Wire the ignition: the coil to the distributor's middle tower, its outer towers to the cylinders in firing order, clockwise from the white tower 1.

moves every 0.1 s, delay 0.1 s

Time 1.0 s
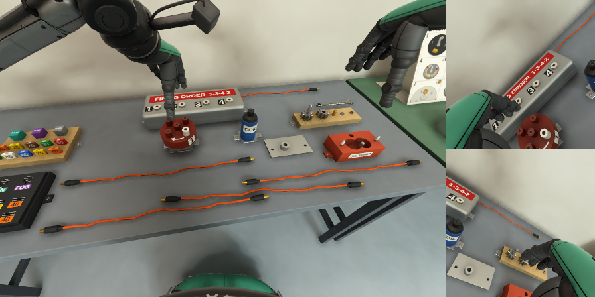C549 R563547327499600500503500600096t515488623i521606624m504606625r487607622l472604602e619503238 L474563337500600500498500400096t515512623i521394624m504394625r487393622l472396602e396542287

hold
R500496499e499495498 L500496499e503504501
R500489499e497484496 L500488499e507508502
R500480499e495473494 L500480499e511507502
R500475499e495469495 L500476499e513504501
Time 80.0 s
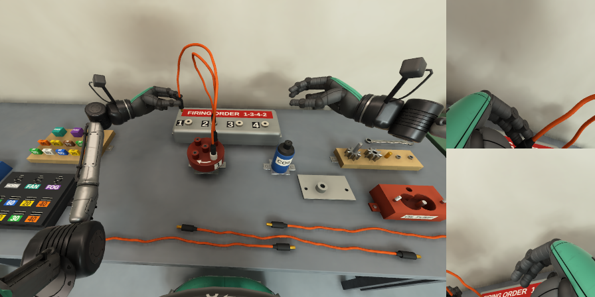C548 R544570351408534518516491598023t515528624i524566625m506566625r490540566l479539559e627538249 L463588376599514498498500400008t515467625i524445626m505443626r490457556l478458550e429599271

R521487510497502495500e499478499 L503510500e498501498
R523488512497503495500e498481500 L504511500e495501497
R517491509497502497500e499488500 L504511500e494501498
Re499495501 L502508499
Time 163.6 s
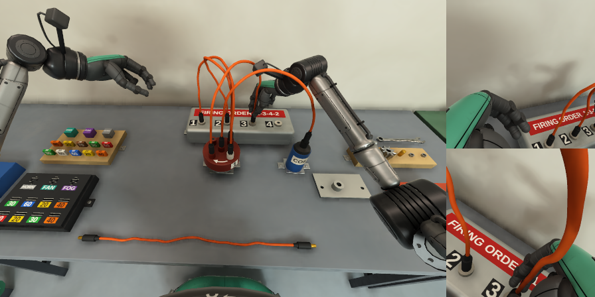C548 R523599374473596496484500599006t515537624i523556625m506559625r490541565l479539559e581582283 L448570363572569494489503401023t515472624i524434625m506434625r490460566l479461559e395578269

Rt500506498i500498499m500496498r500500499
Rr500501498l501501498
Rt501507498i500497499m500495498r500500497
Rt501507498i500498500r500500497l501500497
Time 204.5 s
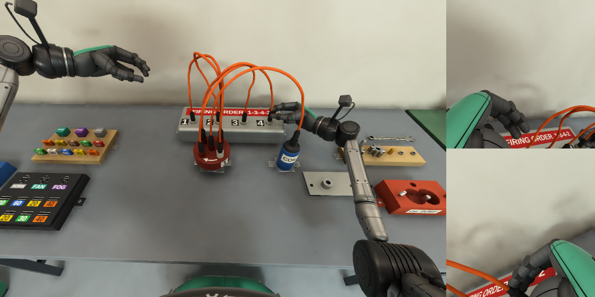C548 R539602377402516509510505599008t515533624i524554625m508558626r490543556l478542550e573601265 L447561364587548493491503400023t515472624i523434625m506434625r490460566l479461560e394578268

Ri497487495
R500500499t502522492i498491496m498490495r500499501l500499501
Rt501510497i499500499m499498498r500498505l500499503
Rt500499500i500507500m499504500r500499506l501498507
Rt500496500i500508500m500505499r500498508l500498505
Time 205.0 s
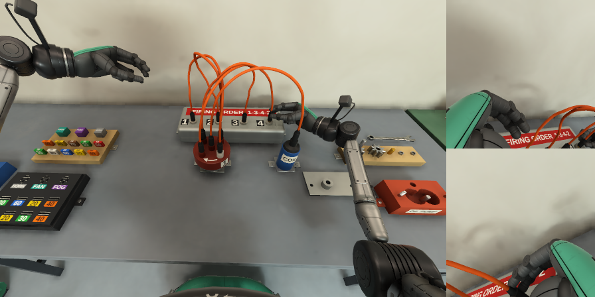C548 R539602377402516509510504599009t515533624i524555625m507559626r490542558l478541552e573601264 L447561364587548493491503400023t515472624i523434625m506434625r490460566l479461560e394578267

Ri500508500m500504499l500499504
Ri500504500l500499504
Ri500501500m500501500l500500504
Rm500499500r500500501l500500504
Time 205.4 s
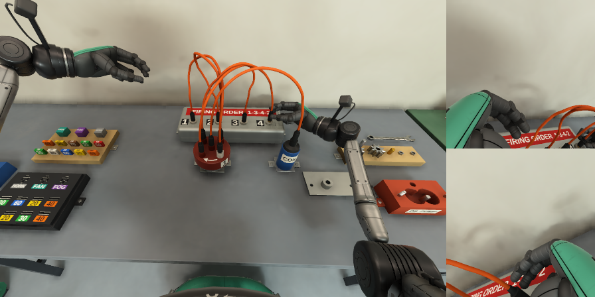C548 R539602377402516509510505599020t515530624i524565625m507564625r490540565l479539558e573601265 L447561364587548493491503400023t515472624i523434625m506434625r490460566l479461560e394578268

R499501501500499500500l499501504
R499501501500499499500
R499499501499500494500
R498497500499500489500
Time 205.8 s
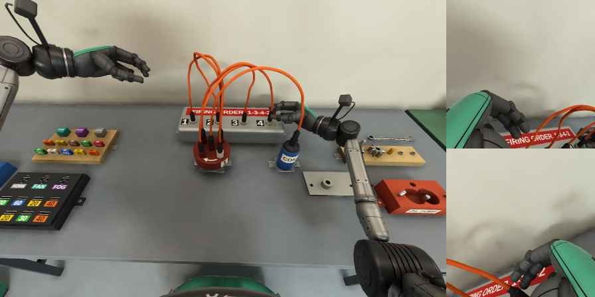C548 R539602377402518509510504599019t515529624i524564625m507563625r490540566l479539562e574601265 L447561364587548493491503400023t515472624i523434625m506434625r490460566l479461560e394578268

R498495500498500482500
R498493499498499477500l500500499
R497492499498499473500l501500497
R496492500498499472500l501500498
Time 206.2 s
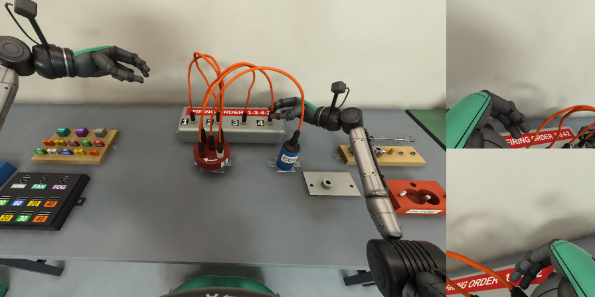C548 R539601376410544508511504599019t515529624i524564625m507563625r490540566l478539562e579599265 L447561364587548493491503400023t515472624i523434625m506434625r490460566l479461560e394578268

R495492501498499472500l500500498
R496493500497500472500l500500499
R496494500497500471500
R495494500498500472500
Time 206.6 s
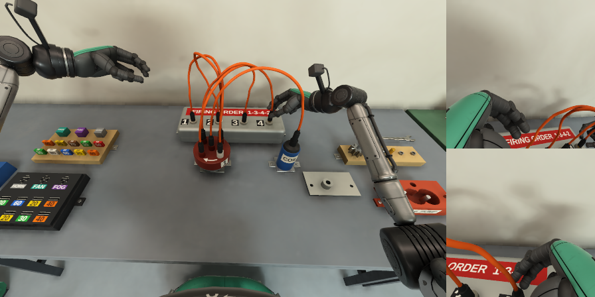C548 R538600376434575506511502599019t515529624i524564625m507563625r490540566l479539560e585593270 L447561364587548493491503400023t515472624i523434625m506434625r490460566l479461560e394578267

R495494500498499473500
R496495499498499476500
R497496499498500481500
R497497500499500488500
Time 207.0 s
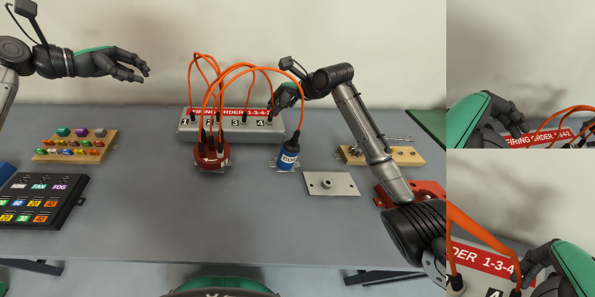C548 R538599376465593504511500599019t515529624i524564625m507563625r490540566l479539560e585587277 L447561364587548493491503400023t515472624i523434625m506434625r490460566l479461560e394578267

R498498500500500494500
hold
hold
hold
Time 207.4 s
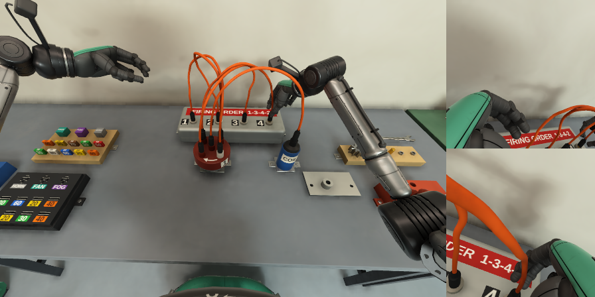C548 R538598376472596504511499599019t515529624i524564625m507563625r490540566l479539560e584585279 L447561364587548493491503400023t515472624i523434625m506434625r490460566l479461560e394578267

R500500498499499500500t500504500i500496500m500496500
R500501497t500505500i500495500
R500501498499499499500i500495500m500496500
Rt501500500i499499500m499500500
Rt501508498i499496499m499496499r500500499l500500499
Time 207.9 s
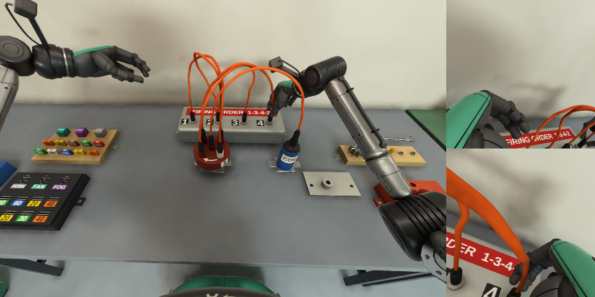C548 R538599375473596502510500599011t515534624i524560625m507560625r490540566l479539560e585585279 L447561364587548493491503400023t515472624i523434625m506434625r490460566l479461560e394578267

Rr500500497l500500498
Rt501508498i499496499m500496499l500500497
Rt501508497i499497499m500495498r500500497
Rt501509497i500497499m500494498l500501498
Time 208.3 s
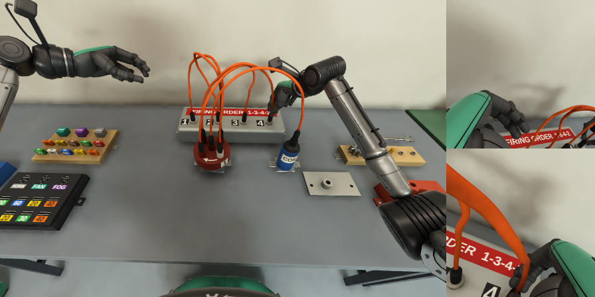C548 R538599376473596502510501600005t516538623i523556624m506559625r491540564l479539558e585585279 L447561364587548493491503400023t515472624i523434625m506434625r490460566l479461560e394578267

Rt501510497i500497499m500493497r499501498l500501498
Rt501511496i500496499
Rt501512496m500492497r500501498l500500498
R501500500t501513495i499495498m500491496r500501498
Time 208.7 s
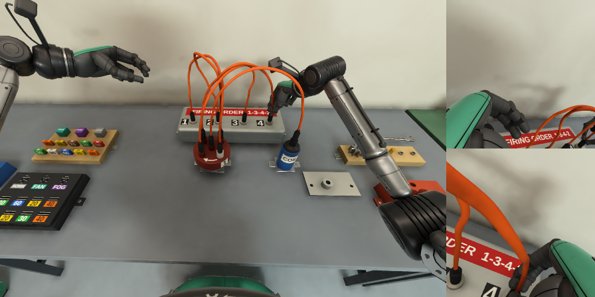C548 R538599376473596502510500600003t516539623i523554624m506559625r490541561l478540555e585585279 L447561364587548493491503400023t515472624i523434625m506434625r490460566l479461560e394578267

R501502500t501514495m499490496r500501497l500501498
R501504500t501512496m499491497l501501498
R500506500t500506498i500499500m500494498r500501497l501501498
R500508499t500506498l500501498
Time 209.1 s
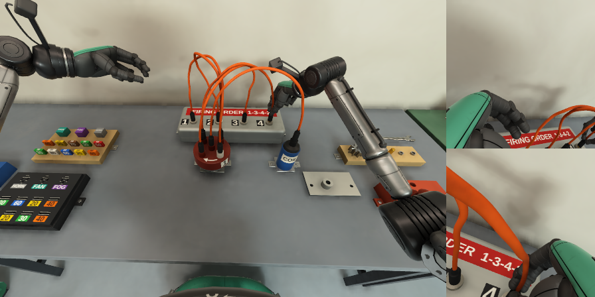C548 R538599376473596503510500600002t516539623i523554624m506559626r490542558l479541552e585585279 L447561364587548493491503400023t515472624i523434625m506434625r490460566l479461560e394578268

R500510499t500507498
R500512499i499498499m499493497
R500513499t500505498
R500514499i499499500m499494498
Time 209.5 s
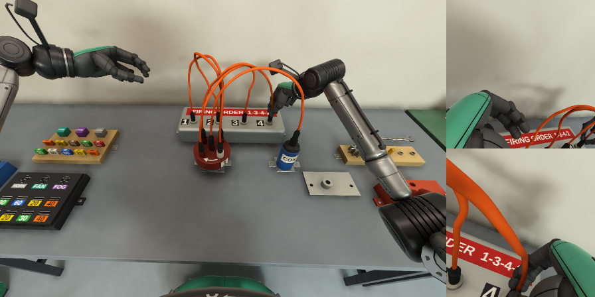C548 R538600376473596504510499600003t516540623i523554624m506560625r490543556l478542551e585585279 L447561364587548493491503400023t515472624i523434625m506434625r490460566l479461560e394578268

R500516499t500506499i499498500m500493498
R500517499498500500500t500511497i499496499m500491497
R500518498t500514495i499493497m500489496
R500520499t500511496i499494498m500490497
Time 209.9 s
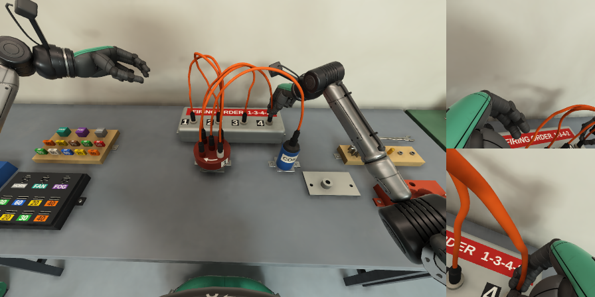C548 R538601377472596504510498600002t517540623i523555625m506560625r490543556l478542551e585586279 L447561364587548493491503400023t515472624i523434625m506434625r490460566l479461560e394578268

R500521499t499509497i499496498m499491497
R500520499t499507498i499497499m499492497
R500522499t499506498i499498499
R500524499
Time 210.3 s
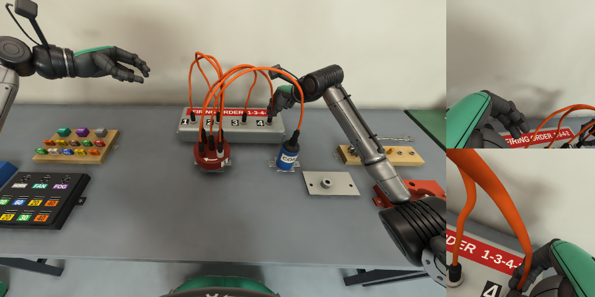C548 R538602377472596505510498600002t517540623i524554624m506560626r490543556l478542551e585587279 L447561364587548494491503400023t515472624i523434625m506434625r490460566l479461560e394578269

R499526499t499502500i500499500m500494498l501499501
R499528499r500500502l501499502
R499530500r500499503l501499503
R501502504499500500500t498502500r500499503l500499503
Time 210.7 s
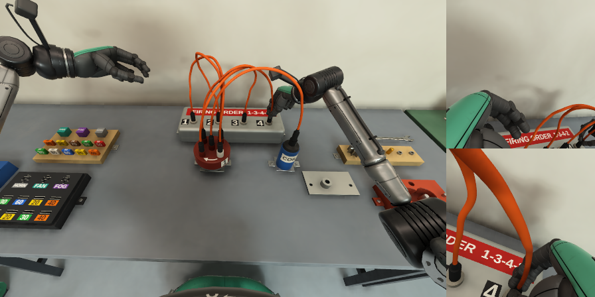C548 R538602377472596506510497599002t518540622i524555625m506560626r490542558l479541552e585587279 L447561364587548494491503400023t515472624i523434625m506434625r490460566l479461560e394578269

Rr500499503
Ri499498499l500499502
Rm500497499
Rt499507498m500499500
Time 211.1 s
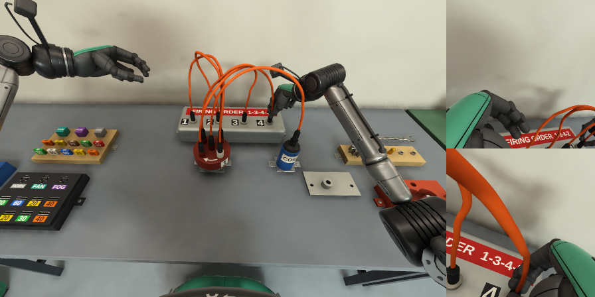C548 R538601376471596505510498600004t517537624i524554624m506558625r490541561l478540555e585587278 L447561364587548493491503400023t515472624i523434625m506434625r490460566l479461560e394578268

hold
R500500501
Rm500497499
hold
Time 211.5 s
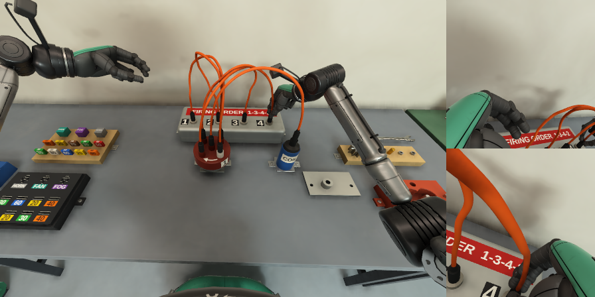C548 R538601376472596505510498600004t517538624i524555625m506559626r490541561l478540556e585587278 L447561364587548493491503400023t515472624i523434625m506434625r490460566l479461560e394578268

R500501501t500507497i499498499m500496498r500500499l501500499
R500500500t500509497i499497499
hold
Rt500511497i499496499m500495498r500501498l500501499
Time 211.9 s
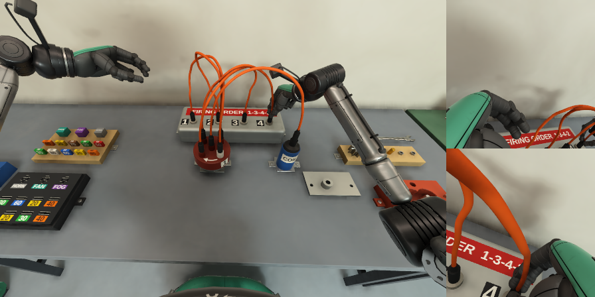C548 R538601376472596505510498600004t517539623i523555625m506559626r490541561l479540555e585587278 L447561364587548493491503400023t515472624i523434625m506434625r490460566l479461560e394578268

Rt499511496m500492496
Rt499512496i499495498m500491496l500501499
R500501501t499510496i499496498m500492496 L500500500500500501500
R500503502t499503499i500501500m500498498r500500502l500500502 L499498499502499503500
R501504502501500501500t498494500i500508500m500504499r499500504l500500503 L498495498504497507500
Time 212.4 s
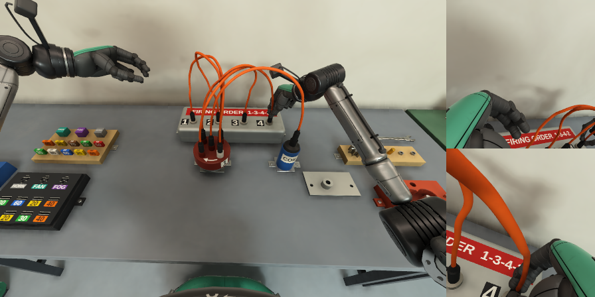C548 R538601376472596505510498600004t517538623i523555624m507558626r490542559l479541554e585587278 L447561364587549494491503400023t515472624i523434625m506434625r490460566l479461560e394578268

R504502501502500502500t498490501i501511501m500508500r499500504l500498505 L497493497506495511500
R509498500502500504500t498490501m500508501r500500502 L496490497508494515500
R516491499501499508500t498491501m500504501r500500502l501499503 L496488497509493517500
R522481498501499513500t499497500 L495487495510493519500
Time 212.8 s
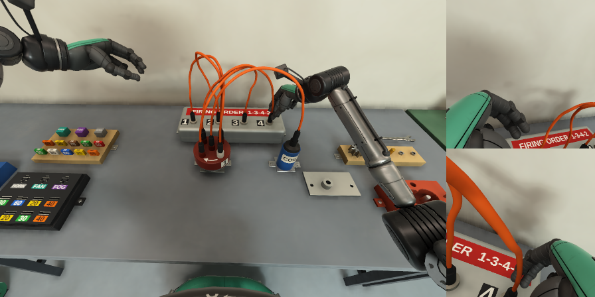C548 R540601376468594507510496599022t515528624i524565625m507566625r490542563l478539559e586587276 L445559363578563505497511401023t515472624i523434625m506434625r490460566l479461560e390575265

R528473496501500519500t500501500 L496487494510492519500
R529466493503500519500r500499501 L495487494511492519500
R528462490507500513500t500501500 L496487494511492519500
R524458486510502503500 L496488494510492520500
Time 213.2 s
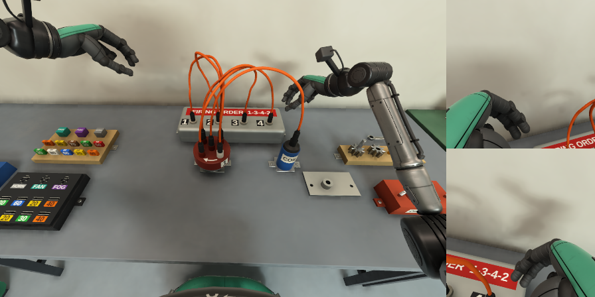C548 R550589375447584509510496599023t515528624i524566625m507566626r490541565l479539560e591587272 L442554362557579522503525403023t515472624i523434625m506434625r490460566l479461560e385569262

R520457481513504491500r500499501 L496489495510492520500
R517456477515505481500 L495489495510492519500
R516456476516506476500 L495489494510492519500
R516456476516506474500 L496489494510493519500
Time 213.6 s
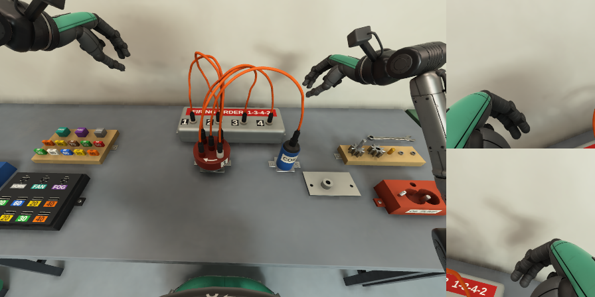C548 R559572368460587528513475596023t515528624i524566625m507566626r490540566l479539560e599585266 L439550360531587539505540408023t515472624i523434625m506434625r490460566l479461560e382564261

R516457476516506474500 L496490495510493519500
R515458477516506475500 L497491496510493519500
R514461478515506477500 L497491496509493517500
R511468482512505480500 L497493497508494514500
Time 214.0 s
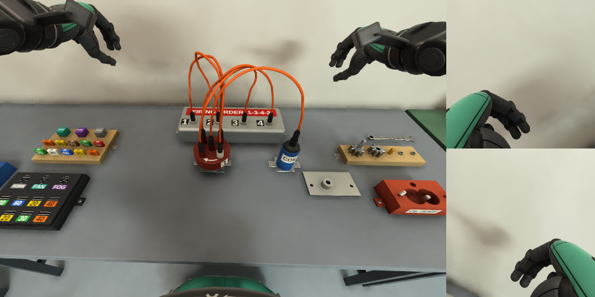C548 R567555360495586551508450586023t515528624i524566625m507566626r490540566l479539560e608580262 L437546359503585553501553415023t515472624i523434625m506434625r490460566l479461560e381561261

R508478487508503485500 L498495498505496510500
R505487493505502491500 L499498499503497506500
R503494497
L500500500
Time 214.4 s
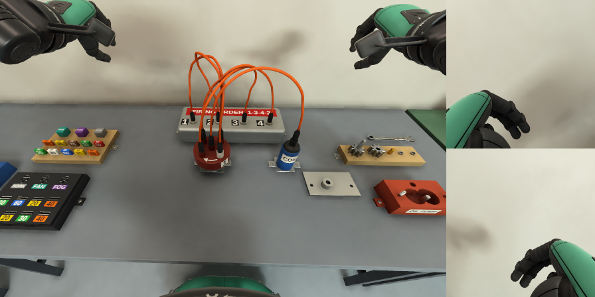C548 R571546355512579560501439580023t515528624i524566625m507566626r490540566l479539560e612576259 L436544358489580558499559419023t515472624i523434625m506434625r490460566l479461560e382560263

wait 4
L499500500500500501500
hold
hold
hold
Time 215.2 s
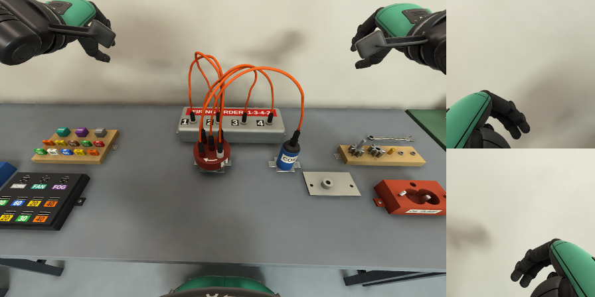C548 R571546355512579560502440580023t515528624i524566625m507566626r490540566l479539560e612575259 L435544358489580558499559419023t515472624i523434625m506434625r490460566l479461560e382560262

hold
hold
hold
hold
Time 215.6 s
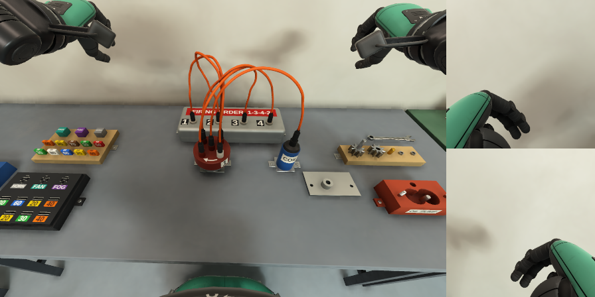C548 R571546355512579560502440580023t515528624i524566625m507566626r490540566l479539560e612576259 L435544358489580558499559419023t515472624i523434625m506434625r490460566l479461560e382560262

hold
hold
hold
hold
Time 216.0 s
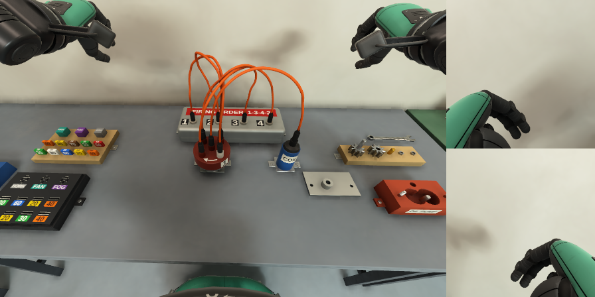C548 R571546355512579560502440580023t515528624i524566625m507566626r490540566l479539560e612576259 L435544358489580558499559419023t515472624i523434625m506434625r490460566l479461560e382560262

done
